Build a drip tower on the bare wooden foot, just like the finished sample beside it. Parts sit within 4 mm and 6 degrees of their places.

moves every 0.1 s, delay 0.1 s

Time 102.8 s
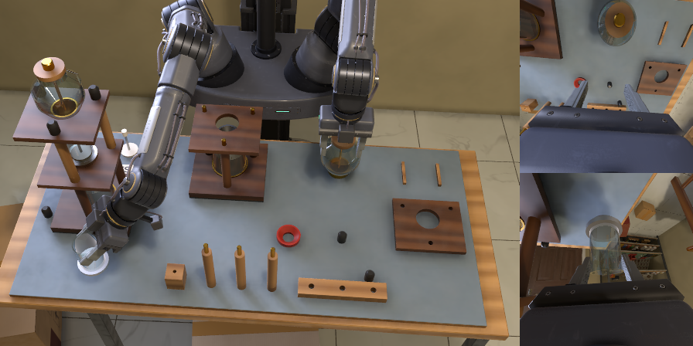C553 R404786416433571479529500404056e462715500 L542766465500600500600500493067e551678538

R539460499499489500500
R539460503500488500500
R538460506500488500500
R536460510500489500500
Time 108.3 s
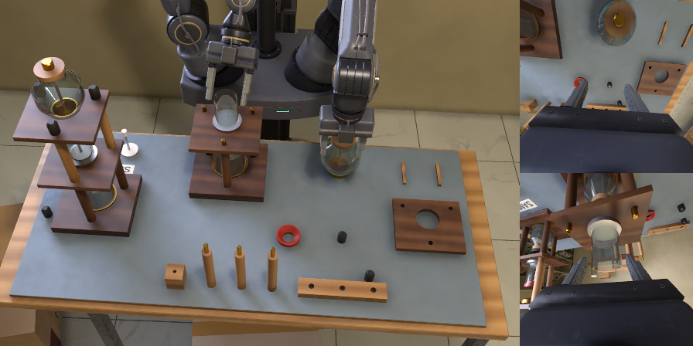C553 R478753497483571431597500476072e427677575 L542766465500600500600500493067e551678537

R494470531505499499500
R478479523511498498500
R462491514515497497500
R452501508517497497500e439539486
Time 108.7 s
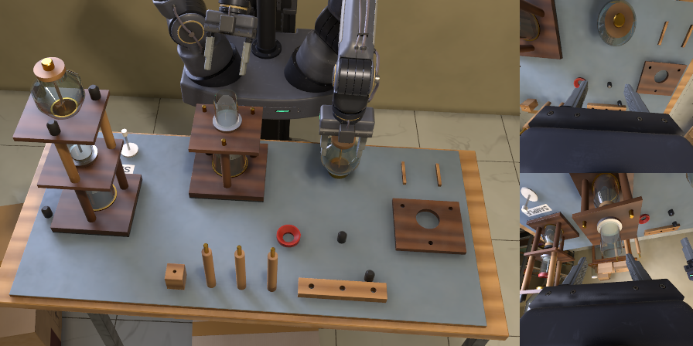C553 R475743507486576437597500477072e412683572 L542766465500600500600500493067e551678537

R448510503517497497500e444543490
R450516500517496497500e454541496
R452521498517496497500e464537502
R454525497517497497500e472533504
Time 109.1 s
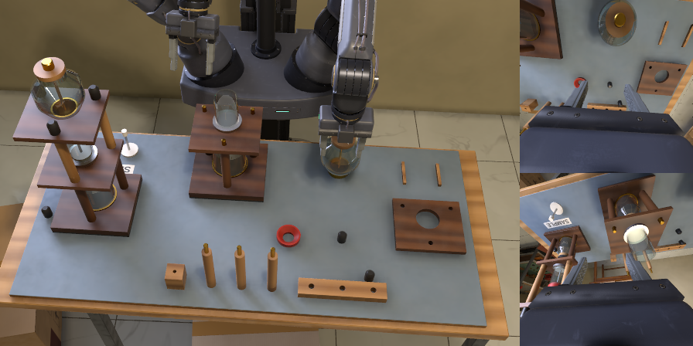C553 R455746508493590456599500483072e389699568 L542766465500600500600500492067e551678537

R456530497517497498500e478529504
R458533498517496499500e482525503
R461534499516496499500e486521501
R461535500516497499500e488520499
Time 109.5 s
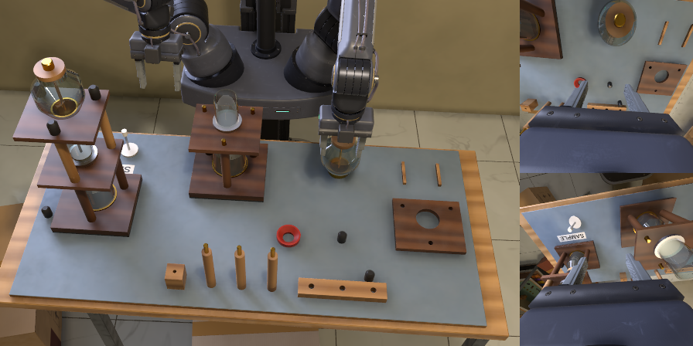C553 R434760507498598482599500489072e377715569 L542766465500600500600500493067e551678537

R463536502513498499500e488522501
R464536504509498500500e488523506
R466535506505499500500e489524513
R470532507e491522517
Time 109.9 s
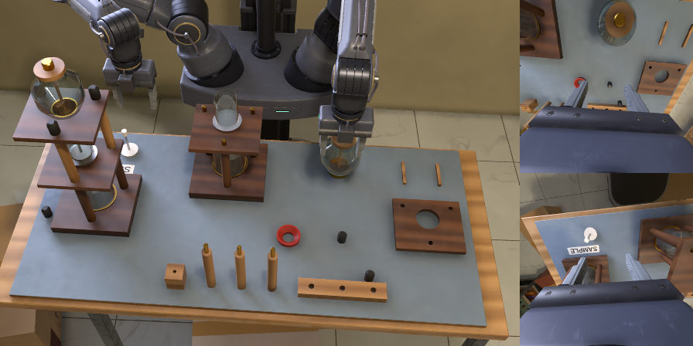C553 R418775507500600499600500493072e372724572 L542766465500600500600500492067e551678537

R477527508e493519518
R482523509e495516516
R490519506
R497516503
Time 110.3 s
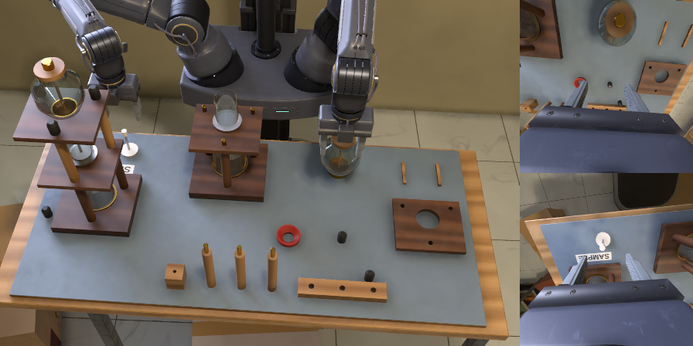C553 R409786510501600500600499492072e369732578 L542766465500600500600500493067e551678537

R501508500
hold
hold
R501499501
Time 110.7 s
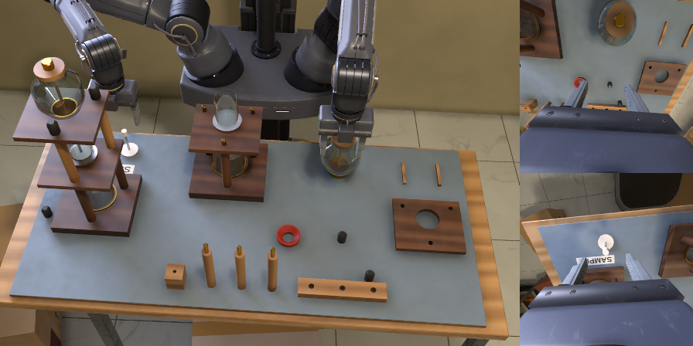C553 R409790510500600500600500492072e369732578 L542766465500600500600500493067e551678537

hold
hold
hold
R502499501
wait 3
R500508501500499500468
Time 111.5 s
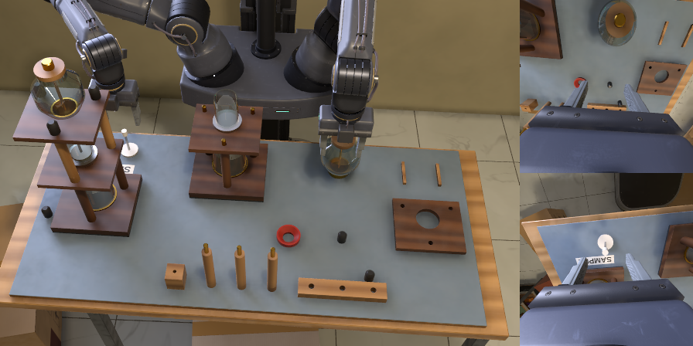C553 R409790510500600500600500492072e369732578 L542766465500600500600500493067e551678537

R500517501
R500521501e496512498
R500519501e497511497
R501516501e497510498
